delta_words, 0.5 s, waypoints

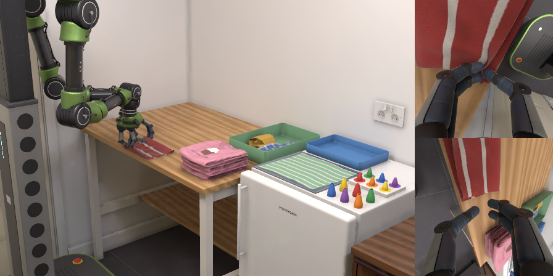R -270 854 2457, 47 81 36, 64 -59 49, 14, tips 0 -16 145, 12 15 147, -12 15 147. L -373 940 2607, 10 99 13, -60 17 -78, 0, tips 0 7 141, 12 -9 144, -12 -8 144. Base. Camera 956, 0 33 94, 100 0 0

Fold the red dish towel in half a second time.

R right 0 tipaway 0 open 1t500499500i500500500m500500500 L up 1 open 9t500507504i500497502m500497502
